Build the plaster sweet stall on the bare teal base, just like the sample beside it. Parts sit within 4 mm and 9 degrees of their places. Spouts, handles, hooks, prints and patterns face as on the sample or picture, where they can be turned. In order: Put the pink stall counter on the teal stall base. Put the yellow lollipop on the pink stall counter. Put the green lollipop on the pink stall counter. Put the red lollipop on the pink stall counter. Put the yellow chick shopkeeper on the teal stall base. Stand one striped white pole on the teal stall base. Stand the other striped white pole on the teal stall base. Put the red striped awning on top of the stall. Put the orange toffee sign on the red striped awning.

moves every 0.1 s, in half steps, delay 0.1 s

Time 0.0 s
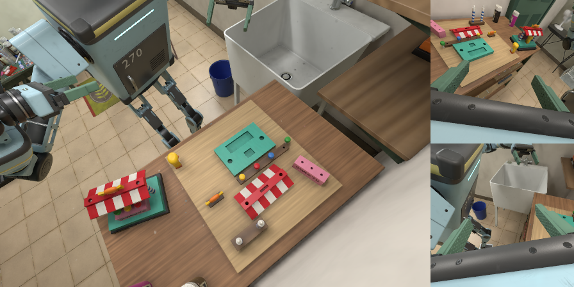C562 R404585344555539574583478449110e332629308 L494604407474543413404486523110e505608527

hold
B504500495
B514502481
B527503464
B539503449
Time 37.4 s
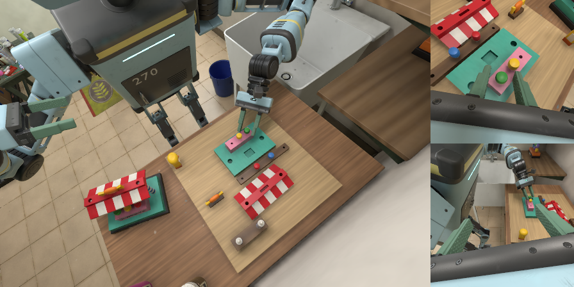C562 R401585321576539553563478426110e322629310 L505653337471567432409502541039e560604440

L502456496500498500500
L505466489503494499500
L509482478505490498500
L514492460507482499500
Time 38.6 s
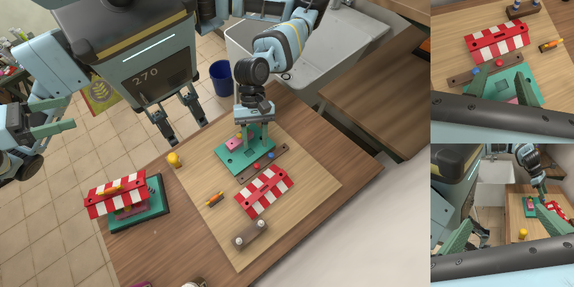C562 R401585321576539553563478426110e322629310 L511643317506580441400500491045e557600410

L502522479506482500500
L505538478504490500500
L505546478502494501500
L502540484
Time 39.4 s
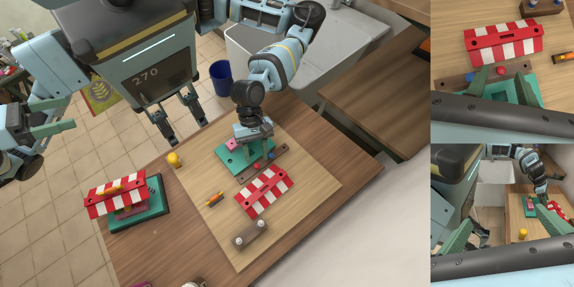C562 R401585321576539553563478426110e322629310 L512654311511582444402500482045e554606403

hold
L498502499500500500495
L500510496e498496495
L501520492
L503530486500500500495
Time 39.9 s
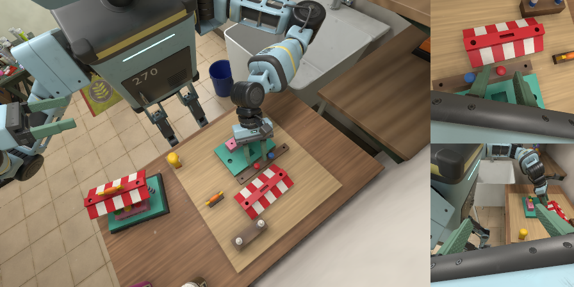C562 R401585321576539553563478426110e322629310 L512655311511582444402501482040e554606402

L503542486
L503536486501500498495
L502526490
L500512494500500500495
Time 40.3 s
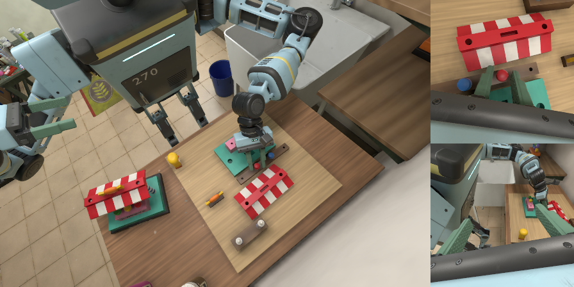C562 R401585321576539553563478426110e322629310 L512663308511583445402501482030e552610400

hold
hold
L500500500500500500495
hold
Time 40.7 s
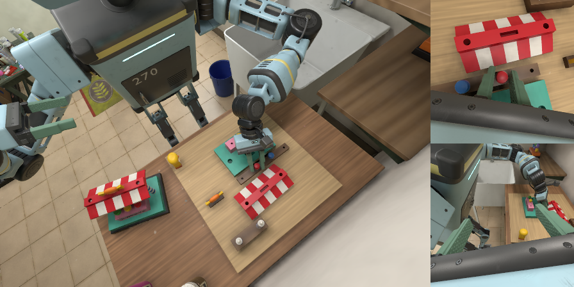C562 R401585321576539553563478426110e322629310 L512664307511583445402501482020e552610400

L500500500500500500495
hold
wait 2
L500492500500500500495
L500482500
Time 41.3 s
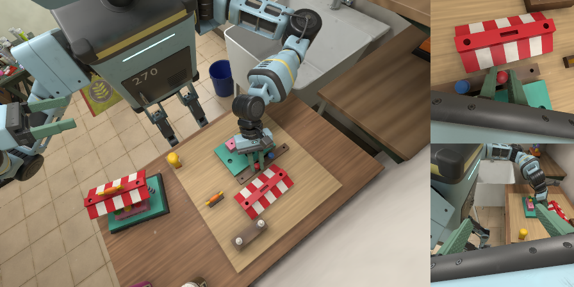C562 R401585321576539553563478426110e322629310 L512663307511583445402501482019e552610400

L500470500
L499462502
L495456507500506500500
L487454512500512500500
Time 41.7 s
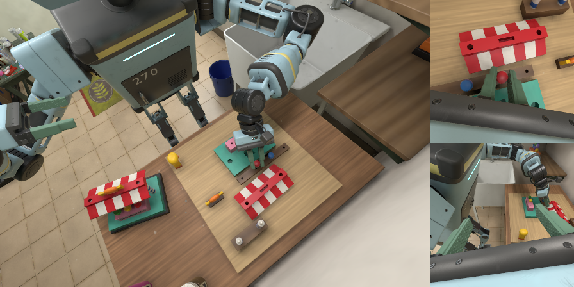C562 R401585321576539553563478426110e322629310 L512656308510583444401501483019e553606400

L475462524500522500500e512474518
L465474533500530500500e514478525
L461482538500532500500e513486527
L458484539499534502500e511490526
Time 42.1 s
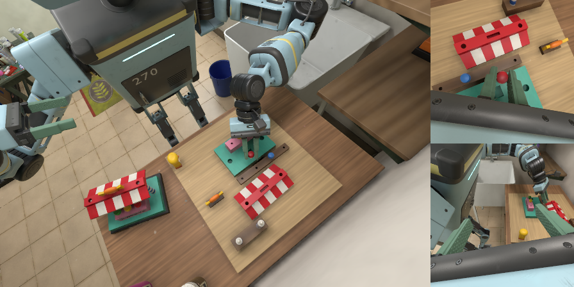C562 R401585321576539553563478426110e322629310 L505649314499582443400501503019e555602405

L459484537501536503500
L461484538502534501500
L460486540500534500500
L463490537500532500500
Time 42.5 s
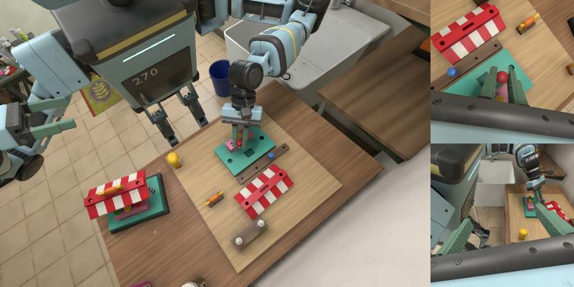C562 R401585321576539553563478426110e322629310 L496646323484583446404500529019e557600410

L471504529500526500500
L481520520500518500500
L490526509
L497522503
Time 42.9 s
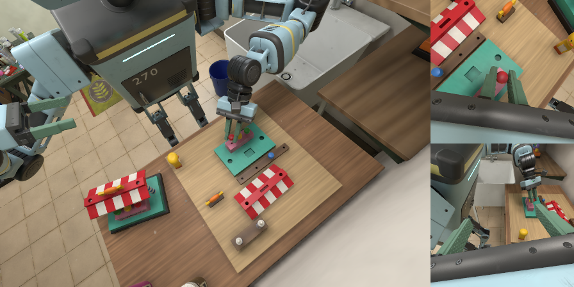C562 R401585321576539553563478426110e322629310 L492648328477582449409500542019e558602412

hold
L500504500
hold
hold
L500504500
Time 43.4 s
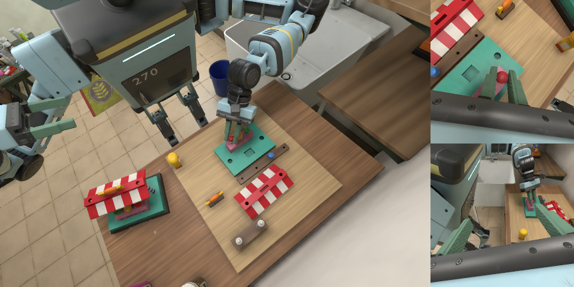C562 R401585321576539553563478426110e322629310 L492650328477582449409500542019e557603412

L500508500
L500510500
L500508500
L500508500e499496497
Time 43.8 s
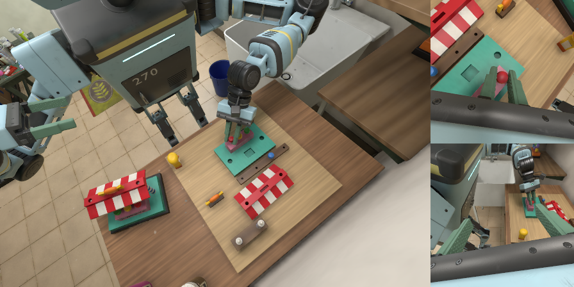C562 R401585321576539553563478426110e322629310 L492652328477582449409500542019e557604412

L500510500
L501510498
L500512500
L500510500
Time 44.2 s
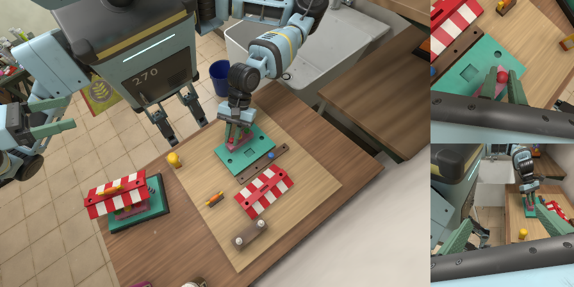C562 R401585321576539553563478426110e322629310 L492654328477583449409500542019e557604412

L500508500
hold
hold
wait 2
L500500500500502500520
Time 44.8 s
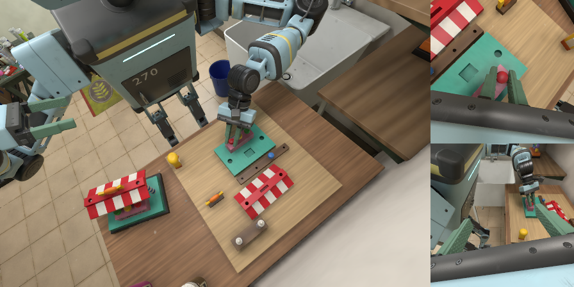C562 R401585321576539553563478426110e322629310 L492655328477582448409500542019e557605412

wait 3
L500500500
hold
hold
L500492500
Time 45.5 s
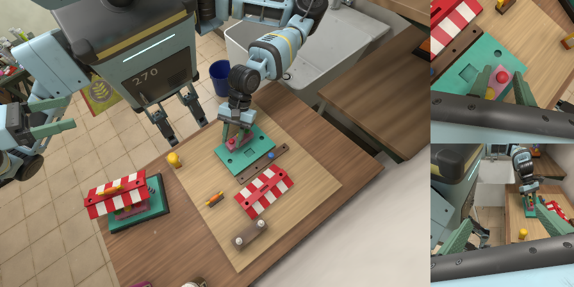C562 R401585321576539553563478426110e322629310 L492655328476582449409500543039e557605412

L498480499
L494464500500502500500
L486456498499506502500
L464464492497516503500
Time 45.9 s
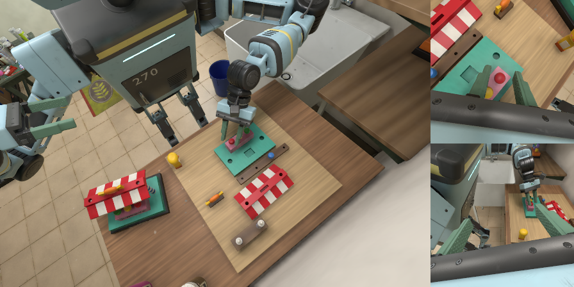C562 R401585321576539553563478426110e322629310 L491649328476582449410500543039e557603412

L443478487494526504500
L429488484491532505500e486500460
L424492484491534507528e483502456
L424492486493534508500
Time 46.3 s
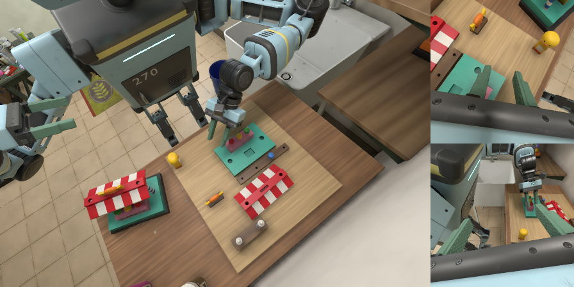C562 R401585321576539553563478426110e322629310 L476645324461578452422500563045e554601403

L424494486493534508500
L422492485493534508500
L422494485492536510500
L422492485494536510500
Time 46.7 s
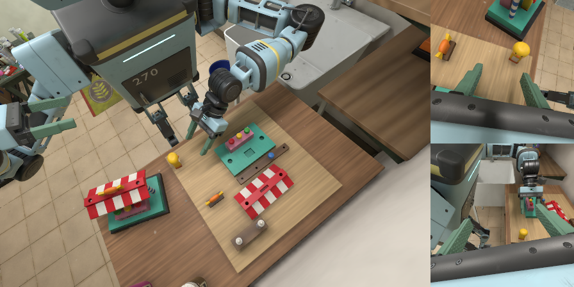C562 R401585321576539553563478426110e321629310 L461643322446574459439500579067e551604395

L425496487494534508500e466512451
L434506488495528507500
L446520489497520507500
L466524493498510504500
